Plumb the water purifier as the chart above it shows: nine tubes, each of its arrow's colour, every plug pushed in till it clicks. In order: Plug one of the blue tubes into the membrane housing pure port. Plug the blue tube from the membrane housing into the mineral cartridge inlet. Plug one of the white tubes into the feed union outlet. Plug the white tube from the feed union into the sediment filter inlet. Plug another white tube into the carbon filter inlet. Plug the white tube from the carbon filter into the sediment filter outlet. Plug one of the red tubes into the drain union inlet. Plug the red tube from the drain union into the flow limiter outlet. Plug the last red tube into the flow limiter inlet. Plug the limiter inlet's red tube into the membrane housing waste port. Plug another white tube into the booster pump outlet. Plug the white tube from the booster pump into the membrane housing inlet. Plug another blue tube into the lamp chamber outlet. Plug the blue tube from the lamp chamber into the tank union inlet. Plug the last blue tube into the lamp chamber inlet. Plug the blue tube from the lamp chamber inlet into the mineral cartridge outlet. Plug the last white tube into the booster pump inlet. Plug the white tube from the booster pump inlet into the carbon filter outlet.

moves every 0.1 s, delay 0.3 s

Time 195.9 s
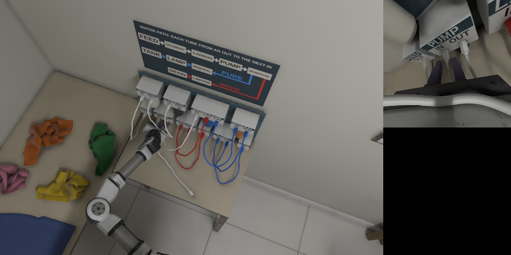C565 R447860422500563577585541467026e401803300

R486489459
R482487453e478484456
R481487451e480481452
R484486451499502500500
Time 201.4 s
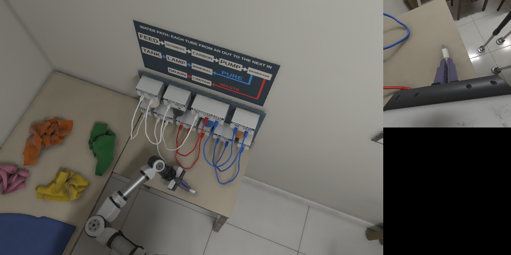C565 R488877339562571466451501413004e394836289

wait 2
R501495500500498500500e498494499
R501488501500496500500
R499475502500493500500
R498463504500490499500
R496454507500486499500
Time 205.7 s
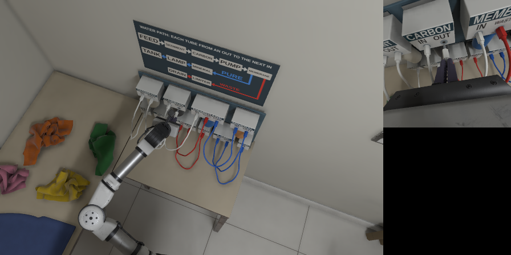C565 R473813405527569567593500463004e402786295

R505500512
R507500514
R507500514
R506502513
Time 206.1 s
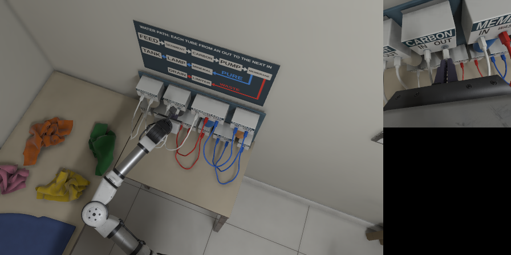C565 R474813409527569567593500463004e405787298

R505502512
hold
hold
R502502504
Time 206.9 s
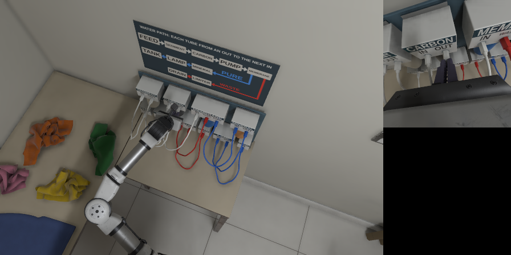C565 R475813410526570567593500463004e407787300

R500499499501500500507
R499496496
R499492491
R502485482500501500500e494496490
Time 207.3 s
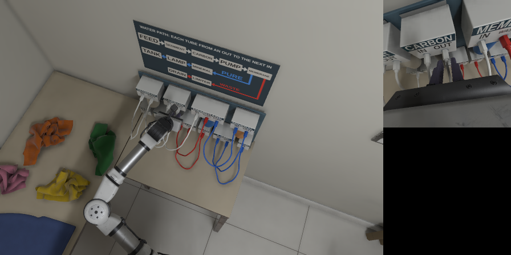C565 R475813410527569567593500462026e406787299

R506479473499502500500e491502490
R506475463499503500500e488499484
R504473456500503500540e487491477
R500472453500502500540e486491473
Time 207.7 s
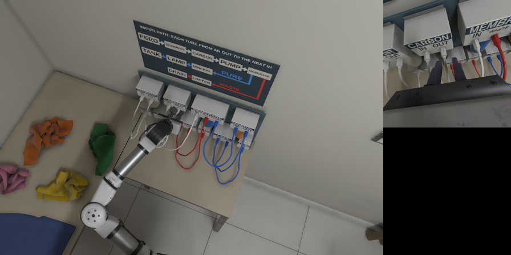C565 R475808404528569567592500462026e404786296

R497473453499501500540e486502479
R495477458499501500540e488505482
R495482466499501500540e491500483
R497492484499500500540e496498491
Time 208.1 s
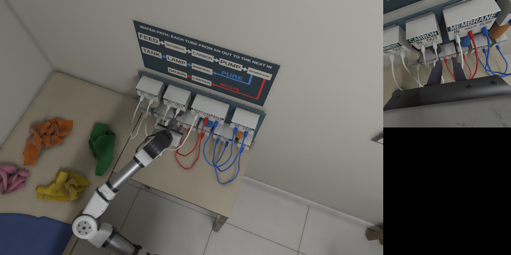C565 R476795383530569566591500459029e397785285

R499501501499500500540
R500505506499501500540
R500502503500500500540
R500500500500500500534
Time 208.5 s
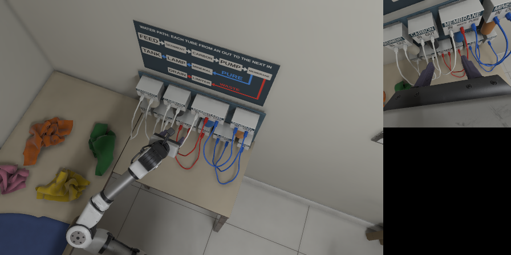C565 R474791375530569566591500458066e395785281

hold
hold
hold
hold
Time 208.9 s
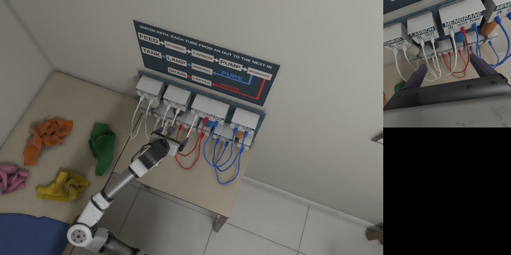C565 R474792376530570565591500458110e395785282

hold
hold
hold
hold
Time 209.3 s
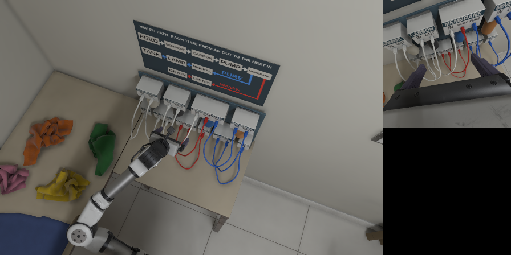C565 R474792376530570565591500458110e395785282

hold
hold
hold
hold
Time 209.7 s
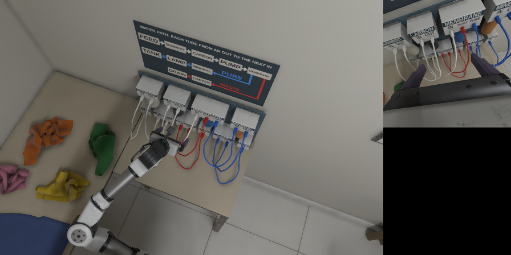C565 R474792376530570565591500458110e395785282

done
